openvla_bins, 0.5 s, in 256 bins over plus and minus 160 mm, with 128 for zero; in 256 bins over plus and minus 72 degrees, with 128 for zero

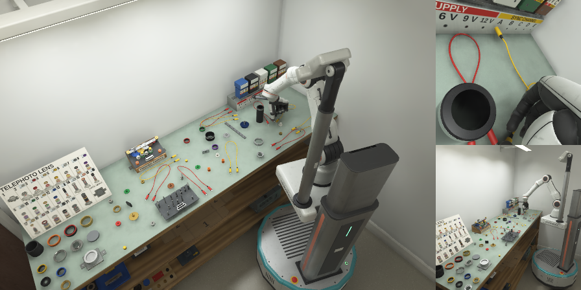R 379 -177 1894, 12 81 57, 47 -55 69, 6, tips 24 47 155, 25 87 156, 9 62 105, -14 57 94, -30 56 84. Base. Camera 2110, -7 -69 -72

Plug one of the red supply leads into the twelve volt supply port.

115 137 148 128 128 129 11 128 128 128 128 128 128 128 128 128 128 128 128 128 128 128 128 128 128
